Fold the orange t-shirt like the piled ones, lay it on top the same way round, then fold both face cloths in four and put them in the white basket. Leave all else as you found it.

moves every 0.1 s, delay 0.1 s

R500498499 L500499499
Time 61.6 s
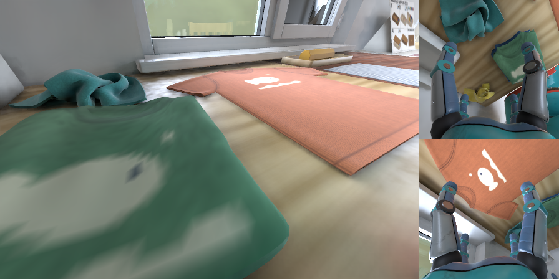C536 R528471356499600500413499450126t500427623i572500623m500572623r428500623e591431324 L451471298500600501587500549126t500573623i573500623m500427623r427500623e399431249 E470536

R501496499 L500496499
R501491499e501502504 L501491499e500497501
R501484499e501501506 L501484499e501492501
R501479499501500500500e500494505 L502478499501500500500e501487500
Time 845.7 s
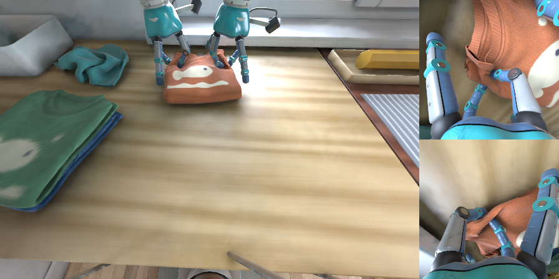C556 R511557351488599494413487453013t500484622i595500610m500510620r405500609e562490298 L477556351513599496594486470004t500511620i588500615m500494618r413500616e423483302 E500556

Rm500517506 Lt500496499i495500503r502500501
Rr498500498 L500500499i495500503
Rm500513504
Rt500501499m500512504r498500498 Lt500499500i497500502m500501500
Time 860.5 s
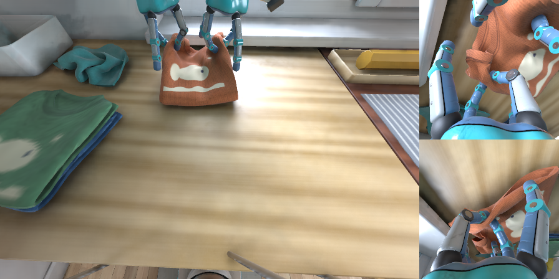C556 R506545346484599500415486449001t500492621i576500622m500506619r424500622e570487299 L478544349514599506594489468002t500509620i576500622m500494620r417500619e415475302 E500556

R500490496504500500500 L500489495504500500500
R500489494505500500500 L500487493505500500500
R501487493506500501500 L500485491506499500500
R501486491507500501500 L500484490507499501500
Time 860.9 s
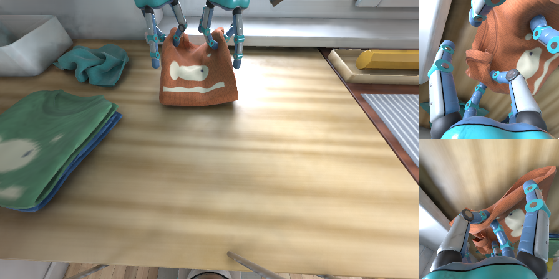C556 R506541345484599506415489448001t500492621i576500622m500507619r424500622e573486300 L478540348514598511594490468002t500509620i576500622m500494620r417500619e412472302 E500556

R500485491508500500500 L500483489507500501500
R500485490507500500500 L500484489507500500500
R500485489507500501500 L500484489507500500500
R501486489507500501500 L501485488507500501500
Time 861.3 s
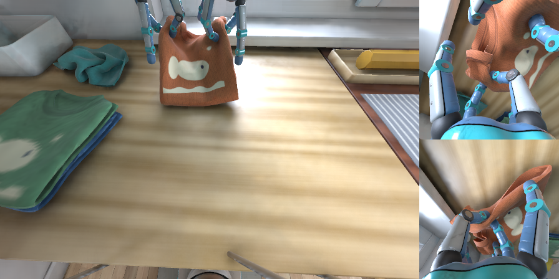C556 R506536342483597516415494447001t500492621i576500622m500507619r424500622e579484300 L478534344513597522595494468002t500509620i576500622m500494620r417500619e407468301 E500556

R500487488507500500500 L500485486507500501500
R500488487507500500500e509494500 L500486485506500500500
R500488486506500500500 L500487485506500500500
R501488486506500500500 L500487484506500500500
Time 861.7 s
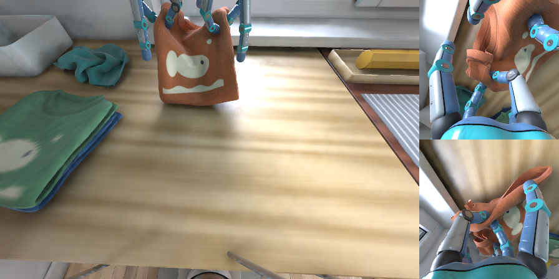C556 R506531337483595527415500447001t500492621i576500622m500506619r424500622e583483299 L478528338513594532595498467002t500509620i576500622m500494620r417500619e404464300 E500556

R500489485506500500500 L500488484506500500500
R500488485506500500500t500518488 L500488484506500500500
R500487487506500500500 L500487486507500501500
R500487488506500500500 L500485487506500501500
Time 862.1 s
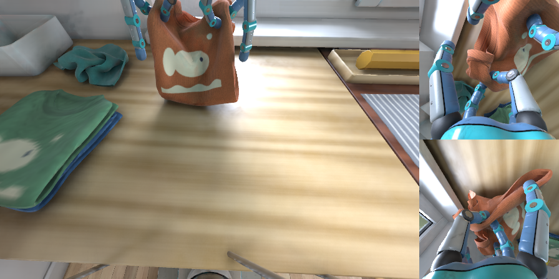C556 R506526331483592535415505447001t500492621i576500622m500506619r424500622e586481299 L478523332513591540594501467002t500509620i576500622m500494620r417500619e401461299 E500556

R500486490505500500500 L500485489505500500500
R500485491504500500500 L500484490504500500500
R500484492504499501500m500479485 L500484490503500500500
R500483492504500500500 L499483491503500500500
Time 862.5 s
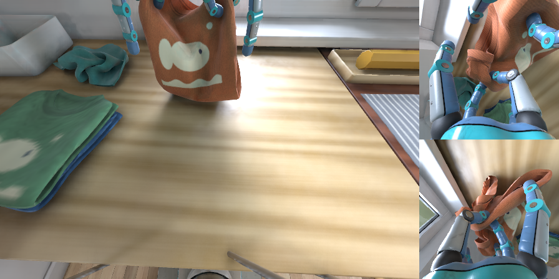C556 R506520327483589542415509448001t500492621i576500622m500506619r424500622e587479300 L478517328512587548594504468002t500509620i576500622m500494620r417500619e400458299 E500556

R499482493503500500500 L499482492504500500500
R498482493503500500500t500518487 L499482493504500501500
R499484494503500500500 L499483494
R500486495503500500500 L500485495502500500500
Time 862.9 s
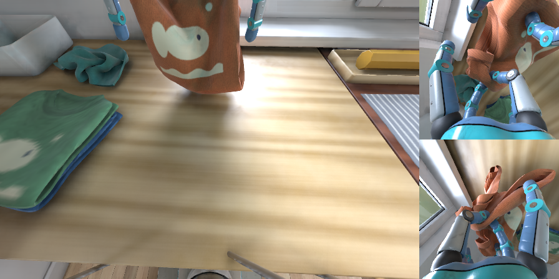C556 R505513325482586547415511448000t500492622i576500622m500506619r424500622e587475300 L478510324512584552594506468002t500509620i576500622m500494620r417500619e400454298 E500556

R500488496 L499488496502500500500
R499490498501500500500 L499491498
L500494499501499500500
hold
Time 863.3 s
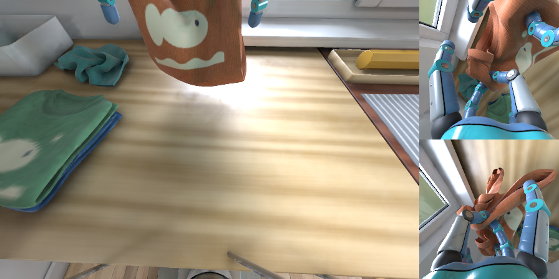C556 R505508323482585550415512448000t500492622i576500622m500506619r424500622e586473301 L477505323512583554594507468002t500509620i576500622m500494620r417500619e399451298 E500556

hold
hold
hold
hold
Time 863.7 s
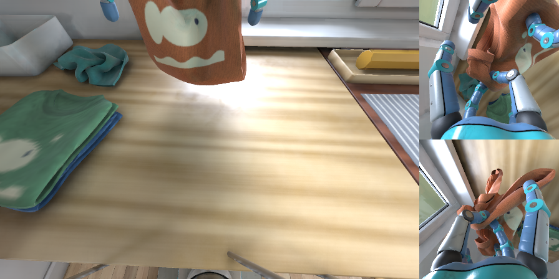C556 R505508323482585550415513448000t500492622i576500622m500506619r424500622e586472301 L477505323512583555595507469002t500509620i576500622m500494620r417500619e400451298 E500556

E500499
E500485
R500498499 E500459
E500433
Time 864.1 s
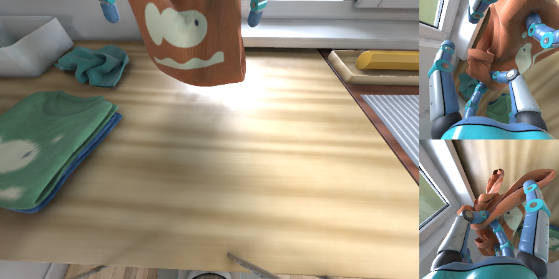C555 R505509323482585550415513448000t500492622i576500622m500506619r424500622e586473301 L477505323512583555595507469002t500509620i576500622m500494620r417500619e400451298 E500555

E500422
E500434
hold
hold
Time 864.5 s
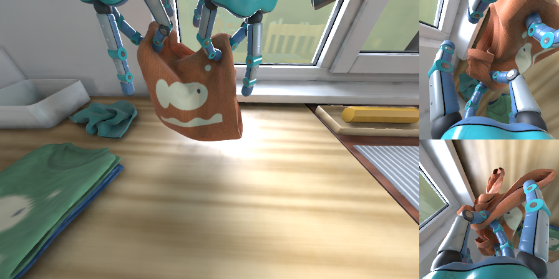C539 R505514320482585550415513448000t500492622i576500622m500506619r424500622e586478297 L477511320512583555595507468002t500509620i576500622m500494620r417500619e400457294 E500539

hold
hold
hold
hold
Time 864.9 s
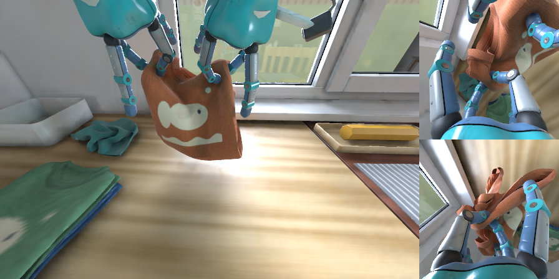C535 R505515319482585550415513448000t500492622i576500622m500506619r424500622e586480297 L477512319512583555595507468002t500509620i576500622m500494620r417500619e400458294 E500535

hold
hold
R497503500 L497503499
R494507500499500500500 L494507500499501500500
R491511501498500500500 L491512501498501500500e491505497
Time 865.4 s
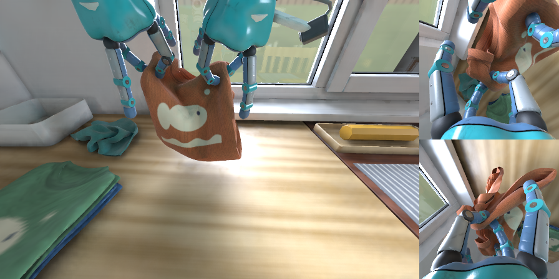C535 R504517320482585549415512448000t500492622i576500622m500506619r424500622e586480297 L477513319512583554595507468002t500509620i576500622m500494620r417500619e399458294 E500535

R490514502498500500500 L490514502497500500500e491505496
R490517502497500500500 L490517503497500500500
R491521502496500500500 L490521503496500500500
R492517503497500500500 L493517503496500499500
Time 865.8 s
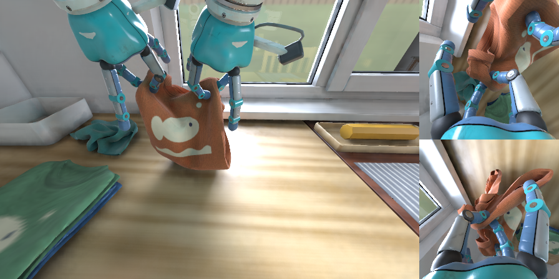C535 R500523321483587545415510448000t500492622i576500622m500506619r424500622e582483297 L472520321512585551594506467002t500509620i576500622m500494620r417500619e395461292 E500535

R496519501496500500500 L496518501496500500500
R498518501496500500500 L499516501496500500500
R501518501495500500500 L502515502495500500500
R505516500495500500500 L505514501495500500500
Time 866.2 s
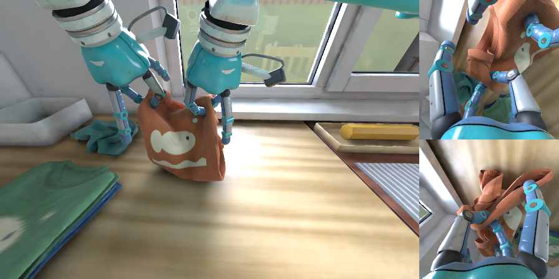C535 R498532322483590540415507447000t500492622i576500622m500506619r424500622e580488296 L471528322512589545594504467002t500509620i576500622m500494620r417500619e394466292 E500535

R509515500495500500500 L509513500495500500500
R513515500494500500500 L513512500494500500500
R516515500494500500500 L517511501494500500500
R520514499494500500500 L521511500494500499500
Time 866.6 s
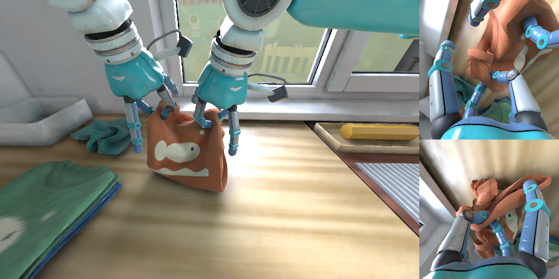C535 R503540322483593532415502447000t500492622i576500622m500506619r424500622e583492295 L476534322512592537594501467002t500509620i576500622m500494620r417500619e398469294 E500535

R523513499494500500500 L523509499495500499500
R523511499495500500500 L523507499495500500500
R521508499496500500500 L522505500496500500500
R517506498497500500500 L518503499497500500500
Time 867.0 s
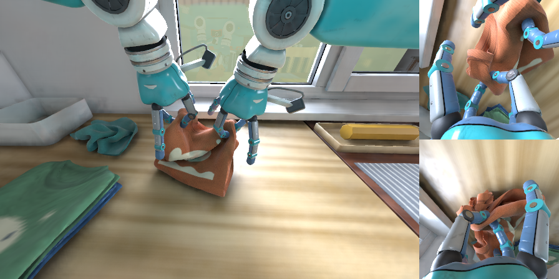C535 R512546322483595525415498447000t500492621i576500622m500506619r424500622e591494292 L485539322513595529594498467002t500509620i576500622m500494620r417500619e407473297 E500535

R513503498497500500500 L513501499498500500500
R507501499 L507500499
hold
R500499499
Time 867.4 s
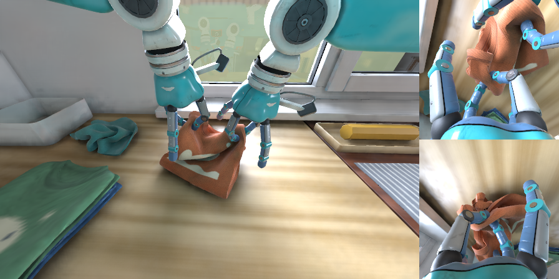C535 R517548321482596521415496447000t500492621i576500622m500506619r424500622e596495290 L490540322513596527594497467002t500509620i576500622m500494620r417500619e413475299 E500535

hold
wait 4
R503500498499501500500 L503500500499501499500
R505502497498503500500 L506502500498503499500
R509504495497505500500 L509504500496505499500e506501501
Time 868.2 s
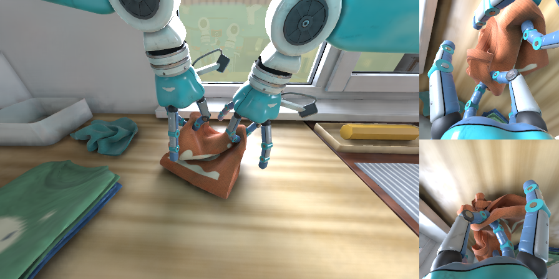C535 R518548321483596520415496448000t500492621i576500622m500506619r424500622e596495290 L491541322514596526594496466002t500509620i576500622m500494620r417500619e413475299 E500535

R512506494496506500500 L511505499495506498500
R514507492495508500500 L513506500495508497500
R516508491494509500500 L516508499494509497500
R517507490494509500500 L517507500494509497500
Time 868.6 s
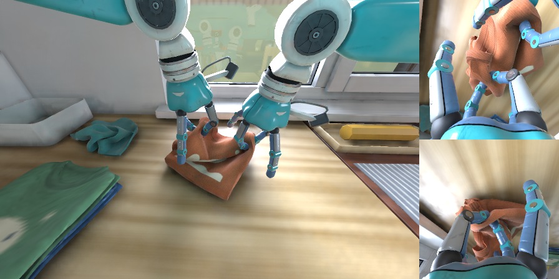C535 R523552318484597516410492458000t500492621i576500622m500506619r424500622e600497288 L496544322519597517589490456002t500509620i576500622m500494620r417500619e416477299 E500535

R517507490494509500500 L518506499494509498500
R516506490495509501500 L518505499494509498500
R517505490495509501500 L519505499495509498500
R518505489496508501500 L520505499495509498500
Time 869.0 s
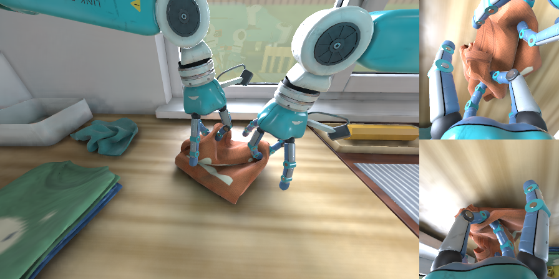C535 R530555314485598510405488471000t500492621i576500622m500506619r424500622e605499284 L504547322523597504582483446002t500509620i576500622m500494620r417500619e423481300 E500535

R517505489496508501500 L520505498495509498500
R515504491496508501500 L518504498496508499500
R513502492497507501500 L516502498497507499500
R511501493498505500500 L512500499498505499500
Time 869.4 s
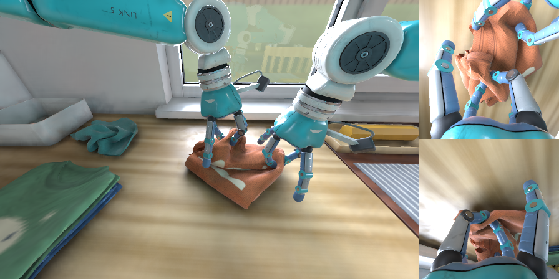C535 R537558310484599506402485484000t500492621i576500622m500506619r424500622e612500279 L512550321525597494574477437002t500509621i576500622m500494620r417500619e431485299 E500535

R507501494498503500500 L509500499498503499500
R504500497 L505500499499502499500
hold
hold
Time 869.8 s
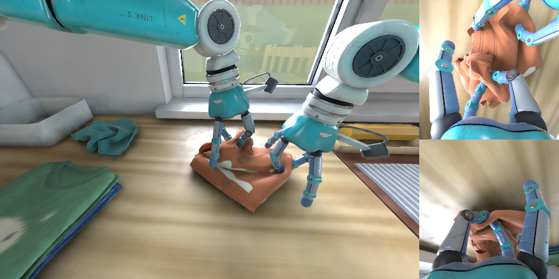C535 R540558308484599504402485488000t500492621i576500622m500506619r424500622e615501277 L516550321526596491571475435002t500509621i576500622m500494620r417500619e436486299 E500535

hold
hold
hold
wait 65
R500499499500501500500 L500498499498499501500
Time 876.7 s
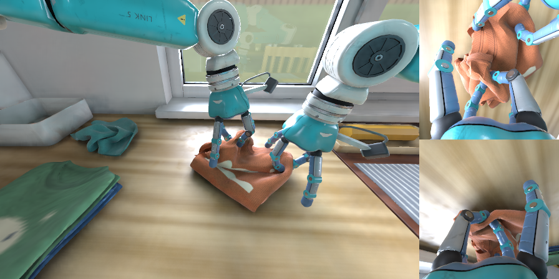C535 R540558308484599504402485488000t500492622i576500622m500506619r424500622e615501277 L516550321526596491571475435002t500509621i576500622m500494620r417500619e436486299 E500535

R500499500 L499498499497497501500
R499499501500501500500 L499499499495495501500
R499499502500502500500 L498500499493493501500
R499500502 L498500498492492501500
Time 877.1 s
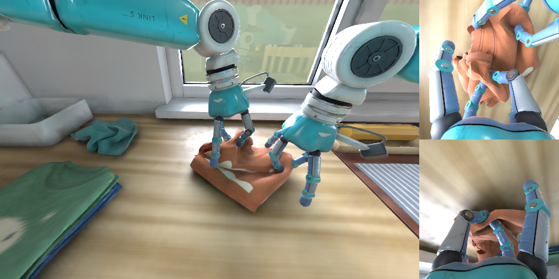C535 R540559309484599504402485489000t500492622i576500622m500506619r424500622e615501277 L515550321525596486575472440002t500509621i576500622m500494620r417500619e436487299 E500535

R499500502501502500500 L498499498491491501500
R499500502501503500500 L498499498490490501500
R499500502 L498499497490490501500
R499500503500502500500 L498500497490490501500t500483489
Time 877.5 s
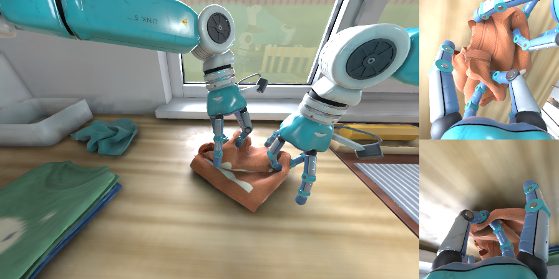C535 R540559310484599505401485493000t500492622i576500622m500506619r424500622e614501277 L514551320526594477583466456002t500509621i576500622m500495620r417500619e437488298 E500535

R499499503500503500500 L498500498490491501500
R499499503500503501500 L498499499490491501500
R499499503500502501500 L498499498491490501500
R499500502500502500500 L498500498491491501500
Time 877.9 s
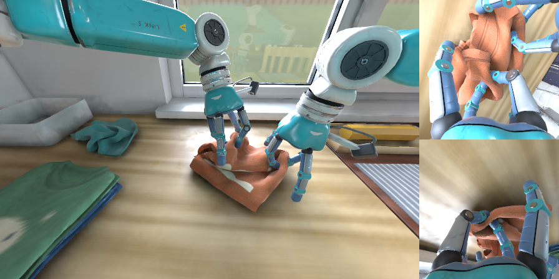C535 R539560311484599506401484496000t500492622i576500622m500506619r424500622e613502277 L514551319529590467588462474001t500509621i576500622m500495619r417500619e438490298 E500535

R499499502 L498500498493493501500
R499499501500501500500 L499499498495494500500
R500499501500501500500 L499498499496496500500
R500499500
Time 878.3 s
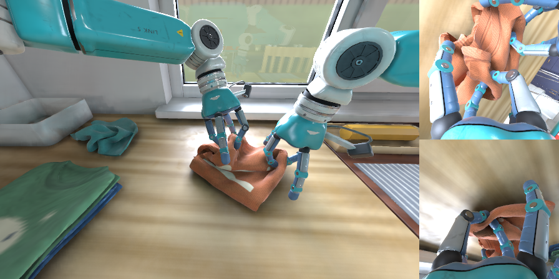C535 R539560312484599506401484498000t500492622i576500622m500506619r424500622e612502278 L513551318532586461591460487001t500509621i576500622m500495619r417500619e438492297 E500535

L500499499
L500499499500500500500
hold
hold
hold
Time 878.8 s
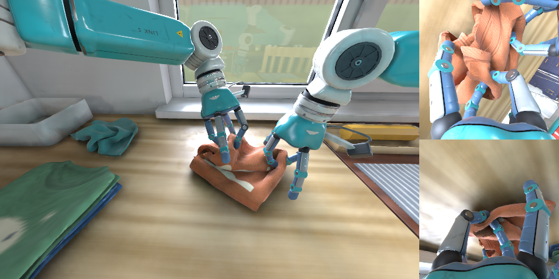C535 R539560313484599506401484499000t500492622i576500622m500506619r424500622e612502278 L513551318532586460591460488001t500509621i576500622m500495619r417500619e439492297 E500535

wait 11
L500499499
L500501499
L500503499
L500503499
L500503499
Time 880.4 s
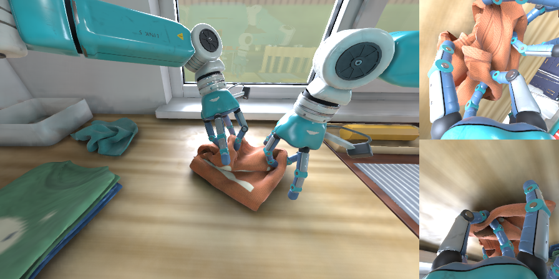C535 R539560313484599506401484499000t500492622i576500622m500506619r424500622e612502278 L513552318532586460591460488001t500509621i576500622m500495619r417500619e439493297 E500535

L500503499
L500503499
L500503499
L500503499
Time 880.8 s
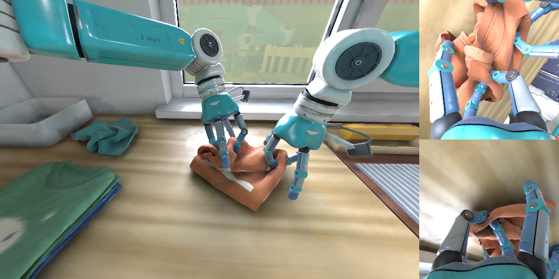C535 R539560313484599506401484499000t500492622i576500622m500506619r424500622e612502278 L513554318532586460591460488001t500509621i576500622m500495619r417500619e439494296 E500535

L500503500
L500503500
L500503499
L500504499
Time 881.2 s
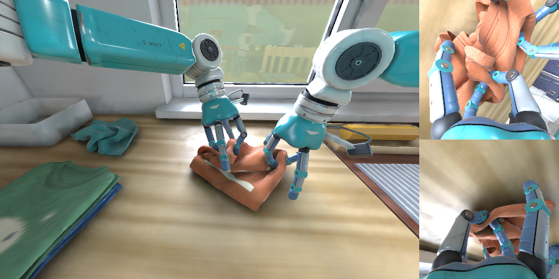C535 R539560313484599506401484499000t500492622i576500622m500506619r424500622e612502278 L513556319532586460591460488001t500509621i576500622m500495619r417500619e440495296 E500535

L500504499
L500504499
L500498499
hold
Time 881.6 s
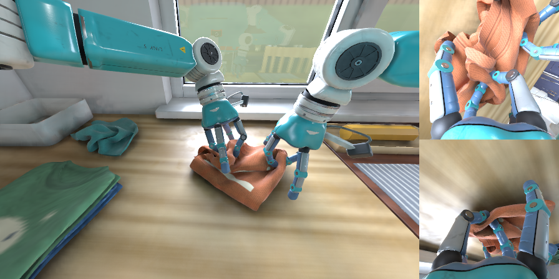C535 R539560313484599506401484499000t500492622i576500622m500506619r424500622e612502278 L513557319532586461591460488001t500509621i575500622m500495619r417500619e440496296 E500535

L500499499
hold
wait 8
L500500500
L501500502
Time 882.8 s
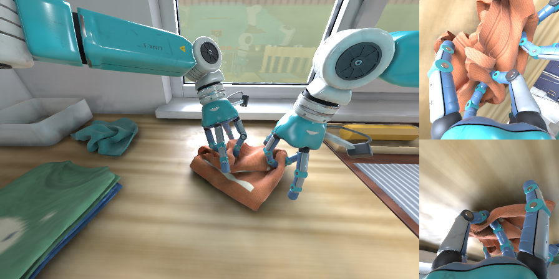C535 R539560313484599506401484499000t500492622i576500622m500506619r424500622e612502278 L513557319532586460591460488001t500509621i575500622m500495619r417500619e440495296 E500535

L502500503
L502500504501499500500
L503500505i501500500
L503500506
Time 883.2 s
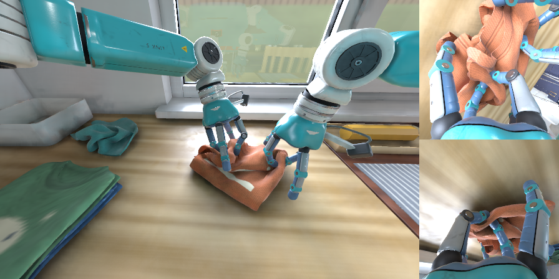C535 R539560313484599506401484499000t500492622i576500622m500506619r424500622e612502278 L514557320533586461591460488001t500509621i574500622m500495619r417500619e442495296 E500535

L504500506501500500500
L503500506
L503500506
L503500505500500500500
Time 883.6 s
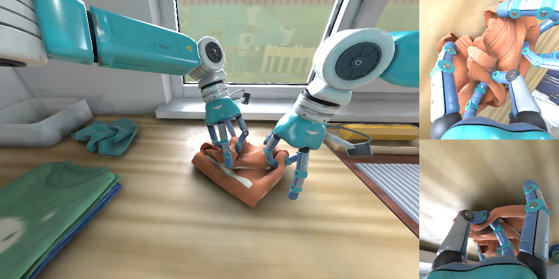C535 R539560313484599506401484499000t500492622i576500622m500506619r424500622e612502278 L515558323533587462591460488001t500509621i573500623m500495619r417500619e445495295 E500535

L503500505501500500500
L503500506
L504500506501500499500
L504500505502500499500
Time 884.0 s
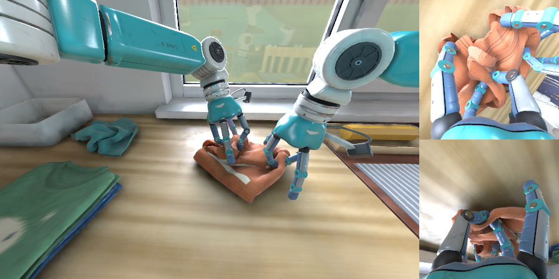C535 R539560313484599506401484499000t500492622i576500622m500506619r424500622e612502278 L517558326533587463591460487001t500509621i573500623m500495619r417500619e450494294 E500535

L503500505
L503500506501500500500
L504499505501500500500
L504500505502500500500
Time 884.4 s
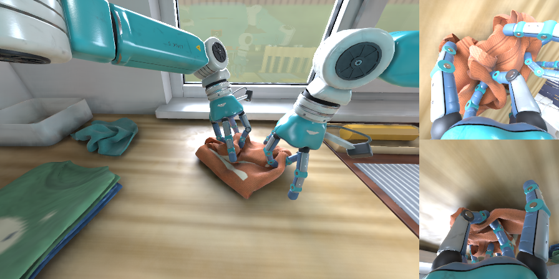C535 R539560313484599506401484499000t500492622i576500622m500506619r424500622e612502278 L518558328534587465590459486001t500509621i573500623m500495619r417500619e454494293 E500535

L503500504
L502499503501500500500
L502499502
L501500502
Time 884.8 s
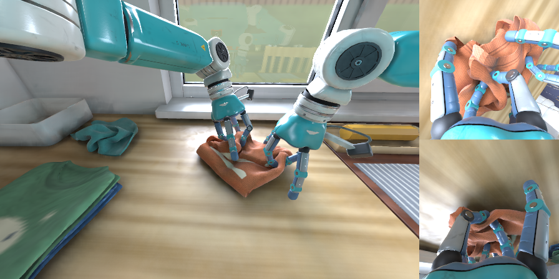C535 R539560313484599506401484499000t500492622i576500622m500506619r424500622e612502278 L519559330534588467590459486001t500509621i574500623m500495619r417500619e459493291 E500535

hold
hold
hold
hold
hold
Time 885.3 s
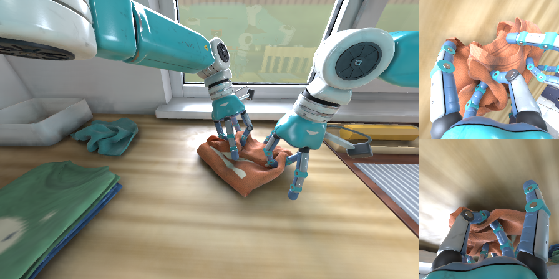C535 R539560313484599506401484499000t500492622i576500622m500506619r424500622e612502278 L520559331534588467590459486001t500509621i574500623m500495619r417500619e464493290 E500535

hold
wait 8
L499499497501498500500
L498500496501497500500
L496501495500496500500
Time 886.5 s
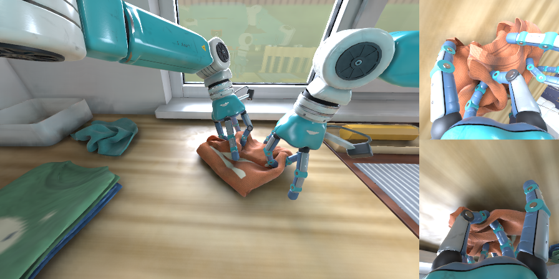C535 R539560313484599506401484499000t500492622i576500622m500506619r424500622e612502278 L519559330535588468590459487001t500509621i575500622m500495619r417500619e459493291 E500535

L497500493500496500500
L495500492500495500500
L494500492500494499500
L494500492500493500500
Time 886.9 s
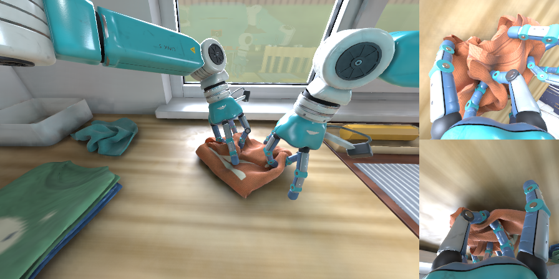C535 R539560313484599506401484499000t500492622i576500622m500506619r424500622e613502278 L518559328537588471591459493001t500509621i576500622m500495619r417500619e448495295 E500535

L495500491499493500500
L495500491499493500500
L495500492499494500500
L495500492499494500500
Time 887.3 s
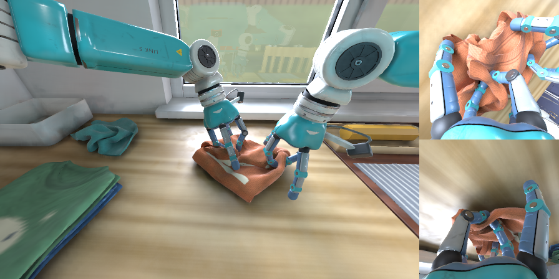C535 R539560313484599506401484499000t500492622i576500622m500506619r424500622e612502278 L516559325540588475591459502001t500509621i577500621m500495619r417500619e438496296 E500535

L496500492499493500500
L495500492499493500500
L495500492499493500500
L496500491499494501500
